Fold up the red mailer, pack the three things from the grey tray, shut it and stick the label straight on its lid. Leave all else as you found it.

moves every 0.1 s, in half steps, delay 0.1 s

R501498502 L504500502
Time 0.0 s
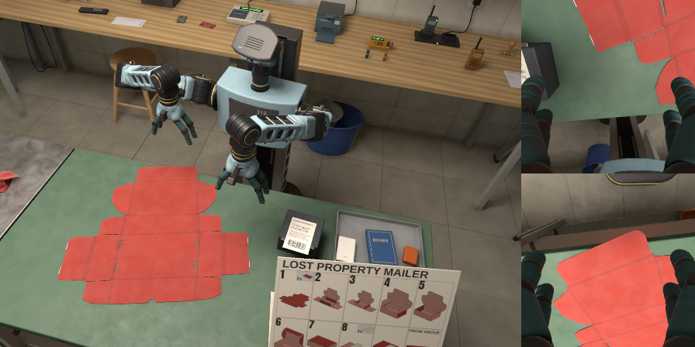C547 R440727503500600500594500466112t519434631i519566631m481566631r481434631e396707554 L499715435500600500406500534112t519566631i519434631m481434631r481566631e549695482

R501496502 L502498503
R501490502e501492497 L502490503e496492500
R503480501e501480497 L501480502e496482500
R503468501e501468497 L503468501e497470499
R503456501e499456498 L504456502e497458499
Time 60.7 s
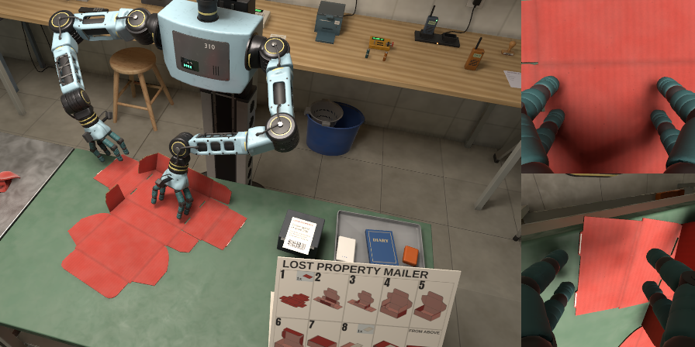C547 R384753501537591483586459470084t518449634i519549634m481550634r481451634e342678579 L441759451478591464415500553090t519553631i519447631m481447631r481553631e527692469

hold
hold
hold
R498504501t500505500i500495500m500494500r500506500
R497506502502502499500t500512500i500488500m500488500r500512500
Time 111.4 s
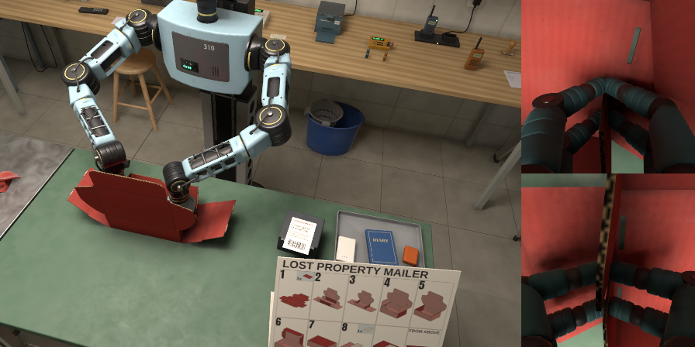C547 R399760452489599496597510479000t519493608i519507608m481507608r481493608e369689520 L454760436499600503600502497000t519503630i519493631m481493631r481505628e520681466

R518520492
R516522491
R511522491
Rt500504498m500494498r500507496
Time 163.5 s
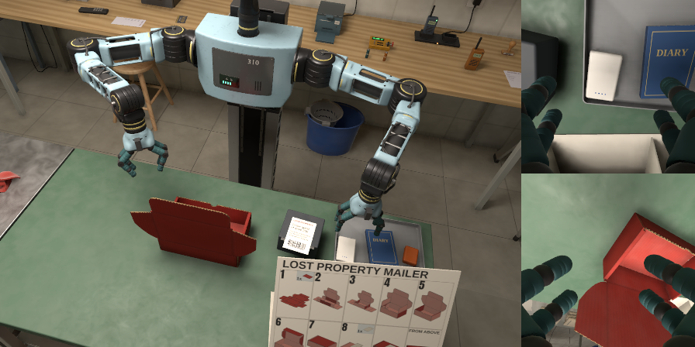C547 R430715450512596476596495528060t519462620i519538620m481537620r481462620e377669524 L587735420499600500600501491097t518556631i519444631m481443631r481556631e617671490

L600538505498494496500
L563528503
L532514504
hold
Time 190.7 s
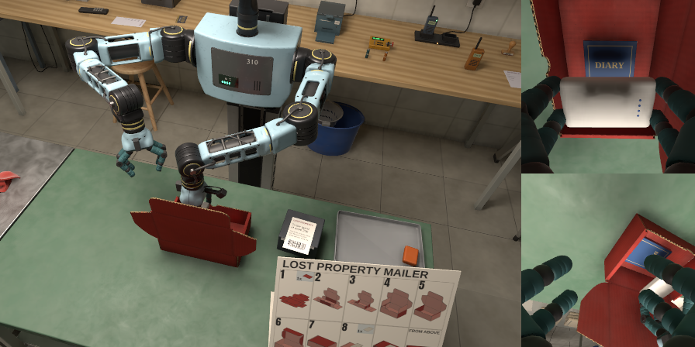C547 R429715450512596476596495528060t519462620i519538620m481537620r481462620e377668524 L466735426501600501478501403083t519549631i519450631m481450632r481550632e538670455

hold
hold
hold
hold
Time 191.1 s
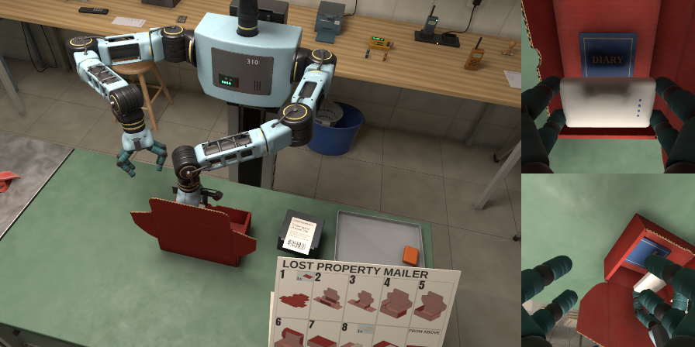C547 R429715450512596476596495528060t519462620i519538620m481537620r481462620e377668524 L464737427500600500478500403083t519549631i519450631m481450632r481550632e534672456

hold
hold
L504500500
L506500499
hold
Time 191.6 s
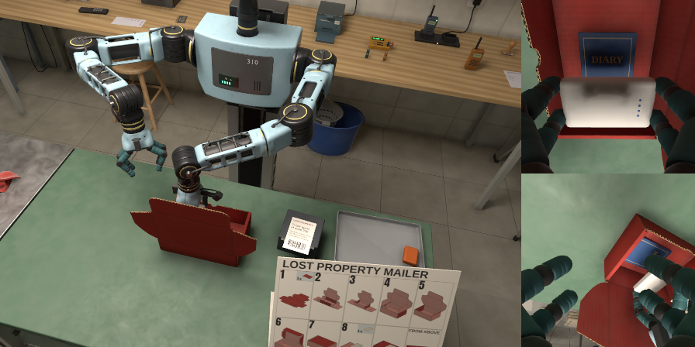C547 R429715450512596476596495528060t519462620i519538620m481537620r481462620e377668525 L464737426500600500478500403083t519549631i519450631m481450632r481550632e535672456

hold
hold
L503524503
L503552501
L503576501
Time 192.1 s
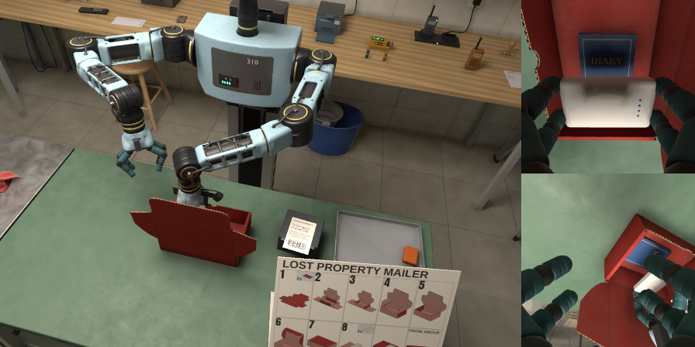C547 R429715450512596476596495528060t519462620i519538620m481537620r481462620e377668525 L465738426500600500478500403083t519549631i519450631m481450632r481550632e535672456

L501580502
L503574503e482534510
L503562503498498501500
L503544503
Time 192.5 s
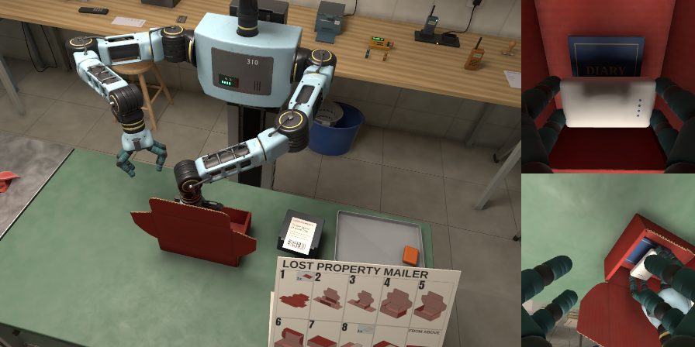C547 R429715450512596476596495528060t519462620i519538620m481537620r481462620e377668524 L465751426501600501478501403083t519549631i519450631m481450632r481550632e533679457

L503528503t500478499i500535497m500534497r500467497
L503514501t500493501i500512501m500511501r500489501
Lt500501500i500499500m500499500r500501500
Lt500503500i500497500m500497500r500503500
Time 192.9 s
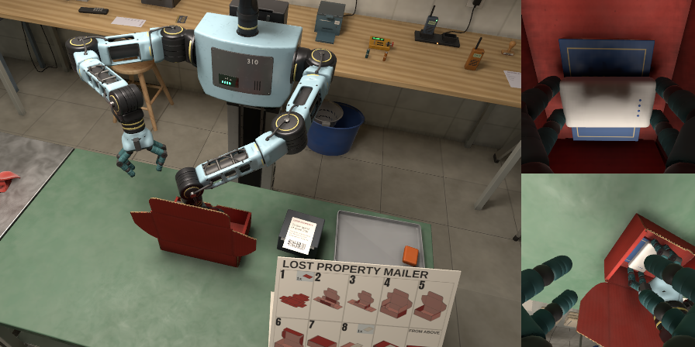C547 R429715450512596476596495528060t519462620i519538620m481537620r481462620e377668524 L465757426500600500478500402084t519550631i519449631m481450632r481550632e531681458

Lt500505500i500495500m500496500r500505500
Lt500506500i500495500m500494500r500506500
Li500497500m500496500r500503500
Lt500502500i500499500m500499500
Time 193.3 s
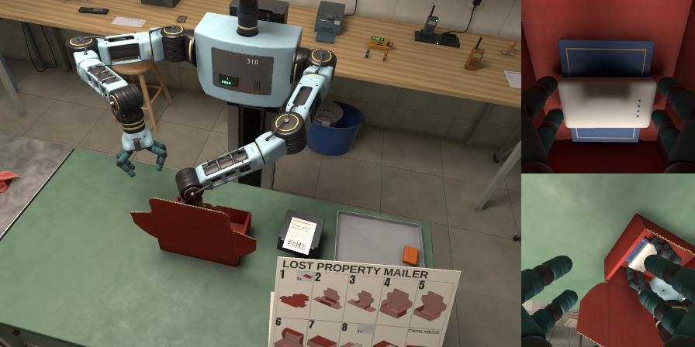C547 R429715450512596476596495528060t519462620i519538620m481537620r481462620e377668524 L465757426500600500478500402095t519555631i519444631m481445632r481555632e531682458

L503498503
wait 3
L503454501
L507410501500498500500
L530382500500486500500
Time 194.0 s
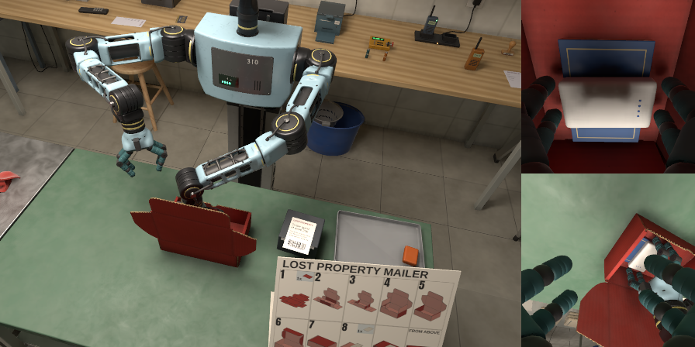C547 R429715450512596476596495528060t519462620i519538620m481537620r481462620e377668524 L465756426500600500478500402098t519557631i519443631m481444632r481556632e532681458

L558390497500472500500e571438473
L595424492500454500500e599450472
L622460489502440499500e615466479
L639488488502430499500e629484486
